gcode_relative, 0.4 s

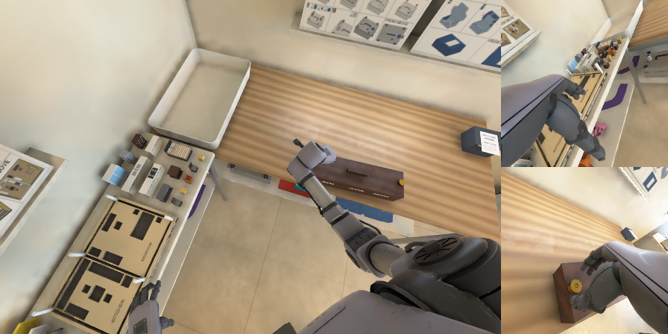R 377 -466 918, 0 0 -100, 2 -100 0, 51, tips 15 14 124, 23 80 125, 5 80 125, -11 40 66, -27 38 59. L 224 271 1000, 12 0 -99, -99 0 -12, 96, tips 15 12 123, 26 -105 124, 5 -106 125, -16 -106 122, -40 -102 103. Base. Head -31 68. Camera 209 -30 1731, 33 -20 -92, -52 -85 0

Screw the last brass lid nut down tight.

T1 G91 G1 X-10.1 Y-1.3 Z71.6 A-0.2 B-0.1 C22.7 S50.8
